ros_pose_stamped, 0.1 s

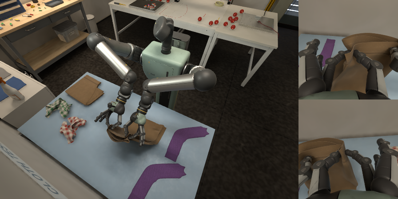R 632 -77 1080, 86 -1 -50, -1 -100 1, 2, tips 0 -22 143, 23 78 145, 0 -2 143, -23 78 145. L 626 61 1066, 86 0 -51, -1 -100 -1, 1, tips 0 21 144, 23 -77 145, 0 2 145, -23 -77 146. Base. Camera 847 301 1824, -53 -29 -80, -48 88 0
right_pose: {position: {x: 0.6324, y: -0.0775, z: 1.0800}, orientation: {x: 0.867, y: -0.001, z: 0.498, w: 0.006}}
right_gripper: {position: 0.0023}
right_thumb: {thumb_x: 0.0000, thumb_y: -0.0222, thumb_z: 0.1435}
right_index: {index_x: 0.0230, index_y: 0.0776, index_z: 0.1451}
right_middle: {middle_x: 0.0000, middle_y: -0.0022, middle_z: 0.1435}
right_ring: {ring_x: -0.0230, ring_y: 0.0777, ring_z: 0.1449}
left_pose: {position: {x: 0.6264, y: 0.0607, z: 1.0660}, orientation: {x: -0.869, y: 0.005, z: -0.494, w: 0.001}}
left_gripper: {position: 0.0012}
left_thumb: {thumb_x: 0.0000, thumb_y: 0.0206, thumb_z: 0.1438}
left_index: {index_x: 0.0230, index_y: -0.0775, index_z: 0.1452}
left_middle: {middle_x: 0.0000, middle_y: 0.0017, middle_z: 0.1445}
left_ring: {ring_x: -0.0230, ring_y: -0.0774, ring_z: 0.1455}
base: {forward: 0.0000, left: 0.0000, turn_left: 0.000}

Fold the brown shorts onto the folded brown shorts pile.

right_pose: {position: {x: 0.6310, y: -0.0769, z: 1.1058}, orientation: {x: 0.846, y: -0.002, z: 0.533, w: 0.005}}
right_gripper: {position: 0.0000}
right_thumb: {thumb_x: 0.0000, thumb_y: -0.0084, thumb_z: 0.1386}
right_index: {index_x: 0.0230, index_y: 0.0777, index_z: 0.1450}
right_middle: {middle_x: 0.0000, middle_y: -0.0200, middle_z: 0.1321}
right_ring: {ring_x: -0.0230, ring_y: 0.0778, ring_z: 0.1448}
left_pose: {position: {x: 0.6258, y: 0.0609, z: 1.0908}, orientation: {x: -0.848, y: 0.006, z: -0.529, w: 0.002}}
left_gripper: {position: 0.0000}
left_thumb: {thumb_x: 0.0000, thumb_y: 0.0069, thumb_z: 0.1387}
left_index: {index_x: 0.0230, index_y: -0.0775, index_z: 0.1455}
left_middle: {middle_x: 0.0000, middle_y: 0.0215, middle_z: 0.1319}
left_ring: {ring_x: -0.0230, ring_y: -0.0781, ring_z: 0.1449}
base: {forward: 0.0001, left: 0.0001, turn_left: 0.000}
